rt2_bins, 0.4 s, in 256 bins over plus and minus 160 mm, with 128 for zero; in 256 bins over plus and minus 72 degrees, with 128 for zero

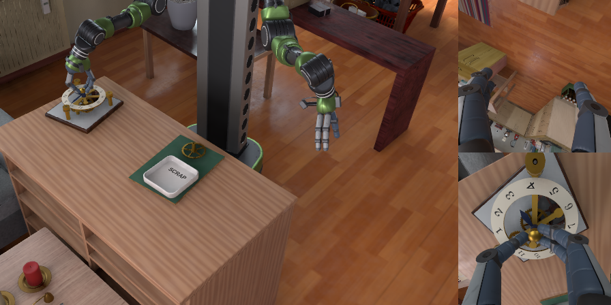R 536 -288 901, -1 0 -100, -86 51 1, 15, tips 0 -18 145, 12 13 146, -12 14 146. L 531 686 1058, 33 34 -88, -94 6 -33, 126, tips 0 75 145, 12 -74 147, -12 -74 147. Base. Camera 1766 919 2073, -68 -31 -67, -45 89 4

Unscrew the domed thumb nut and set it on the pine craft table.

0 127 128 128 128 128 45 208 128 127 129 128 130 129 128 130 129 128 128 128 128 128 128 0 128 128 128 128 128 128 128 128 128 128 128 128
